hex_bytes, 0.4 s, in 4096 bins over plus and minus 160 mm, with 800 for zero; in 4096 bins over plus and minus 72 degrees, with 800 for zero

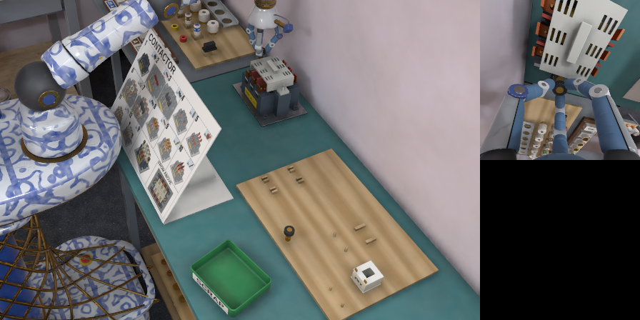R 107 1015 1401, 0 100 0, -97 0 -26, 20, tips 0 -18 146, 15 8 147, -15 9 147. Base. Camera 2006, 3 73 68, 100 -4 0

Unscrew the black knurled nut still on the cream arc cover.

8067FF7FC801804B0ED2880077F82688D85583A77485C835800800800
